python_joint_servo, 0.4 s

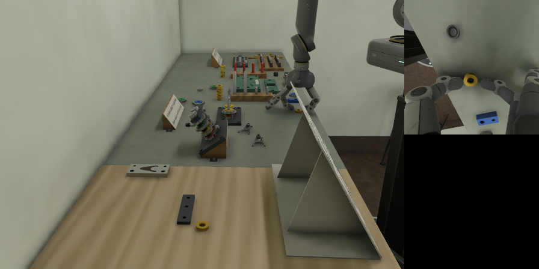R joints 52 46 -9 128 46 10 -66, 249 -336 11, 0 0 -100, 74 -67 0, 34, tips 0 -29 158, 30 121 160, 0 28 160, -30 124 157. Torso joints 866. Base. Camera 1104 1016 552, -28 -88 -38, -95 31 -3
arm.servo_j([0.905, 0.803, -0.158, 2.241, 0.796, 0.175, -1.160])
arm.gripper.move(0.034)
arm.move_thumb(0.000, -0.029, 0.158)
arm.move_index(0.030, 0.121, 0.160)
arm.move_middle(0.000, 0.028, 0.160)
arm.move_ring(-0.030, 0.124, 0.157)
torso.move(0.866)
base.move(0.000, 0.000, 0.000)

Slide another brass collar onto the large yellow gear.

arm.servo_j([0.917, 0.808, -0.147, 2.240, 0.800, 0.165, -1.163])
arm.gripper.move(0.023)
arm.move_thumb(0.000, -0.025, 0.158)
arm.move_index(0.030, 0.124, 0.157)
arm.move_middle(0.000, 0.020, 0.160)
arm.move_ring(-0.030, 0.124, 0.158)
